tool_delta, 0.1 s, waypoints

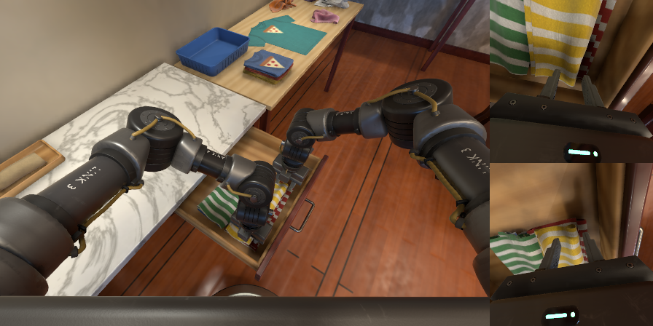R 145 705 412, -3 100 2, 82 3 -57, 42. L 15 705 227, -3 100 2, 82 3 -57, 42. Base. Head 0 54. Camera 1463, 0 81 58, 100 0 0

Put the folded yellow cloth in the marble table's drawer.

R507490485500500500513 L493489484501500500513 B500500500 E501500
